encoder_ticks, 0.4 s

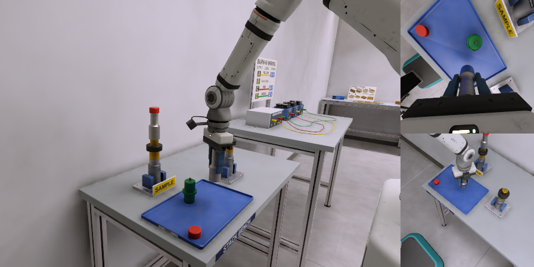R joints 5 43 104 0 33 -69, 590 -43 127, -1 0 -100, 90 -43 0, 38. Torso joints 555. Base. Camera 170 548 417, 62 -75 -24, -76 -65 5
2099,2540,3232,2044,2424,1264,38,555,0,0,2048

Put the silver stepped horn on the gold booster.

2099,2529,3233,2043,2435,1249,0,555,0,0,2048
